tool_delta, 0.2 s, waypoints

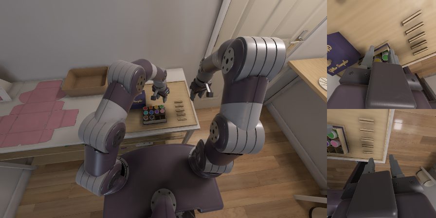R 191 565 424, -1 100 1, 92 0 40, 44. L -13 647 469, 4 100 6, 82 0 -58, 42. Base. Camera 746, 0 86 52, 100 0 0

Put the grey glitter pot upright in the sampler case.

R501500500500500500500 L539463496501509492502 B500500500
